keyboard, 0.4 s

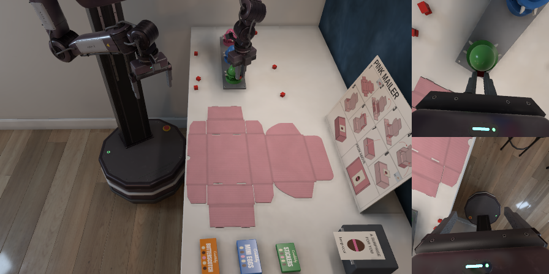R -186 712 847, 0 100 0, -86 0 -50, 110. L 140 838 1081, 0 100 0, 86 0 51, 15. Base. Camera 1698, 0 75 66, 100 1 0

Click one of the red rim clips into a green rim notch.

L> d1 s2 z15
